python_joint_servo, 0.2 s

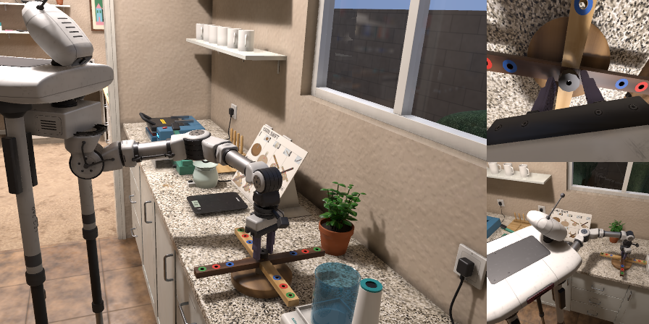R joints -27 99 94 72 81 89 -13, 853 -101 976, 0 0 -100, -53 -85 0, 43. Torso joints 670. Base. Camera 1038 -1189 1626, -22 92 -33, 97 24 4
arm.servo_j([-0.468, 1.721, 1.644, 1.262, 1.407, 1.547, -0.225])
arm.gripper.move(0.043)
torso.move(0.670)
base.move(0.000, 0.000, 0.000)

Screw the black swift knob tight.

arm.servo_j([-0.465, 1.717, 1.643, 1.260, 1.412, 1.548, -0.689])
torso.move(0.672)
